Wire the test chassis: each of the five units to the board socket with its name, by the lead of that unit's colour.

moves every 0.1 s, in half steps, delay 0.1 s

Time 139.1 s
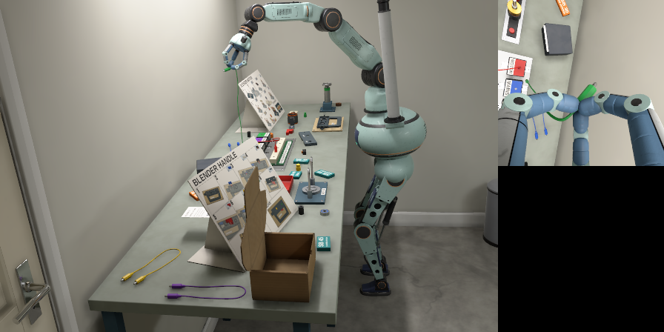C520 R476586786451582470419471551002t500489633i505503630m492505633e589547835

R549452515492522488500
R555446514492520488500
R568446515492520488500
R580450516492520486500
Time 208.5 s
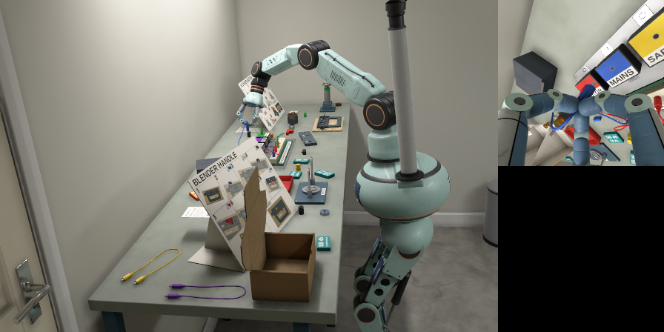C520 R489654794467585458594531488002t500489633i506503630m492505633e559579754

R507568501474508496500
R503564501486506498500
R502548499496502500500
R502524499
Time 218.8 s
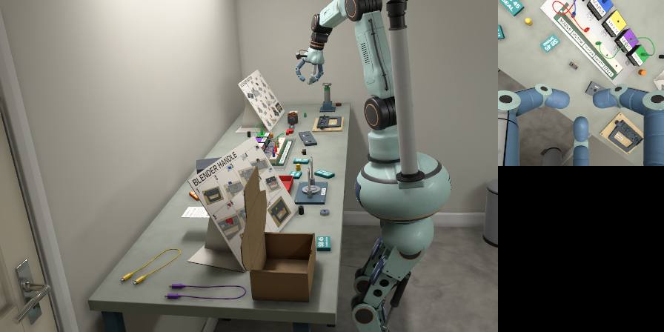C520 R557611793474596507495491600030t500477632i520512633m480511633e597530707

B498510500
B498511500
B498513500
B498514500
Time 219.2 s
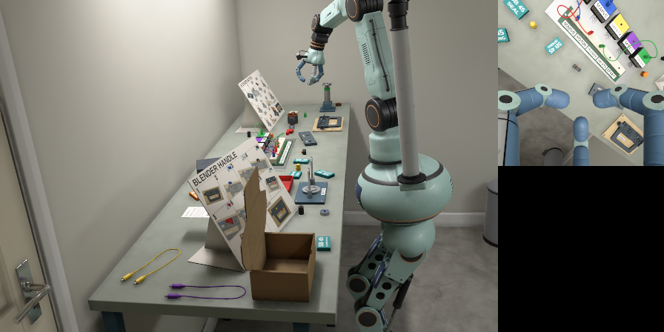C520 R556611788474596507495491600030t500477632i520512633m480511633e597530703

B498516500
B497517500
B497518500
B497519500
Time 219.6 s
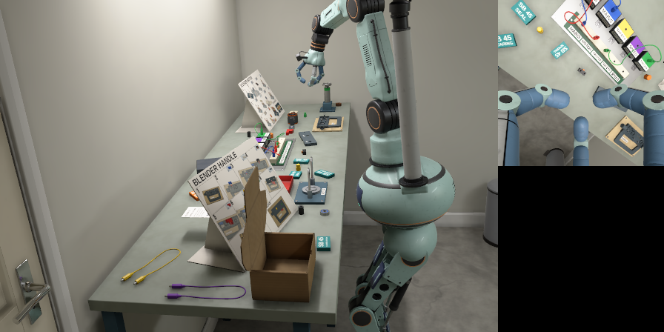C520 R556611781474596507495491600030t500477632i520512633m480511633e597530694

B496520500
B496521500
B496522500
B496524500
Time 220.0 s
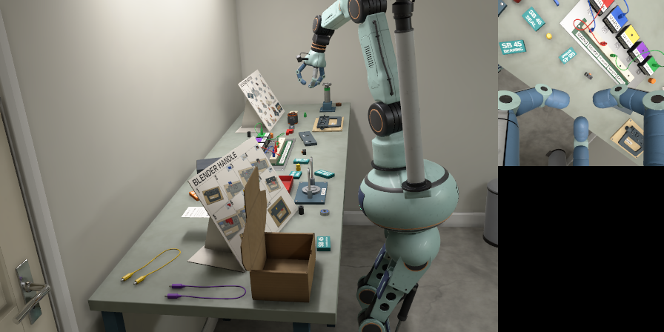C520 R556611772474596507495491600030t500477632i520512633m480511633e596530685

B496525500
B496526500
B495528500
B495529500
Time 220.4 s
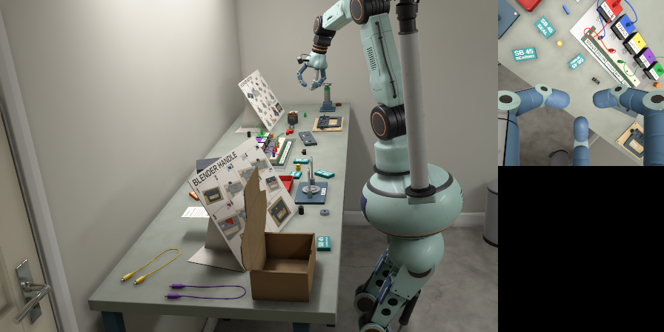C520 R555611762474596507495491600030t500477632i520512633m480511633e596530677

B495529500
B495529500
B495530500
B495532500
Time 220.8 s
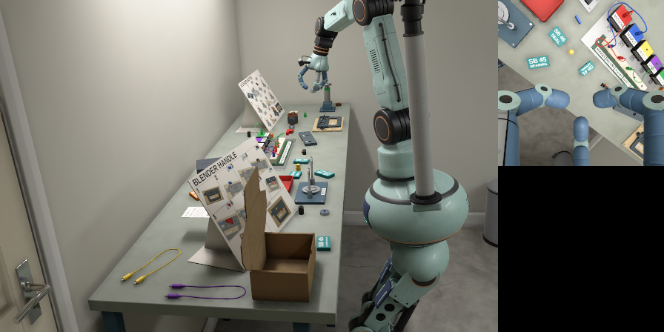C520 R555611749474596507495491600030t500477632i520512633m480511633e596530664

B494534500
B494534500
B494535500
B494535500
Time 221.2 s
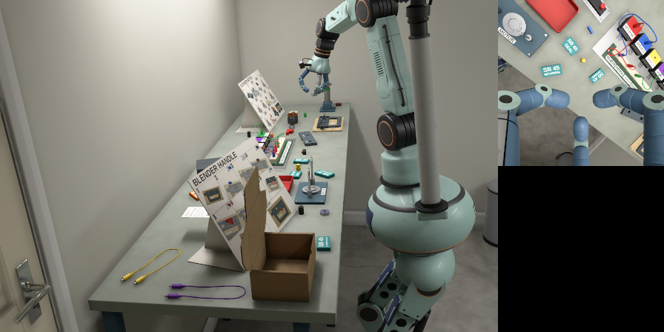C520 R554611735474596507495491600030t500477632i520512633m480511633e595530649

B494536500
B494536500
B494536500
B494538501
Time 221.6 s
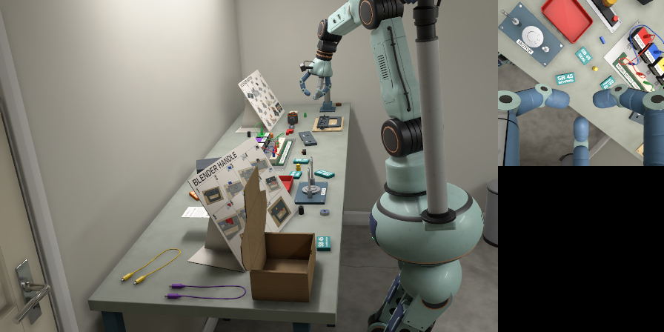C520 R554611719474596507495491600030t500477632i520512633m480511633e594530634

B494538501
B493539500
B493539500
B493540500
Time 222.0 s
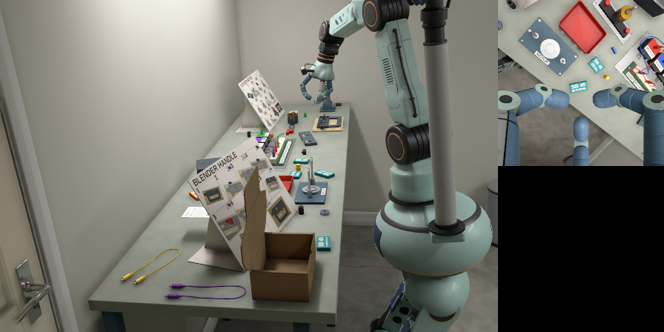C520 R553611700474596507495491600030t500477632i520512633m480511633e594530612

B493540500
B493541500
B493541500
B493541500
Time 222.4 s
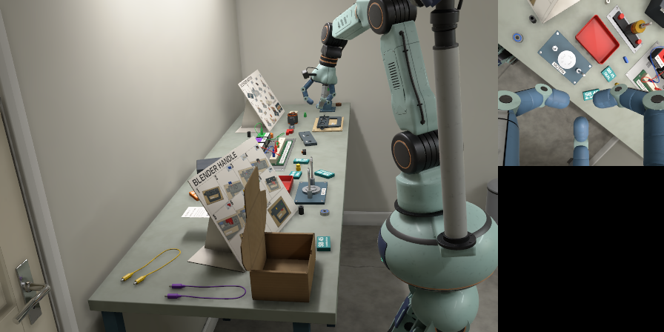C520 R552611684474596507495491600030t500477632i520512633m480511633e593530599

B494541500
B494540500
B493541500
B492542500
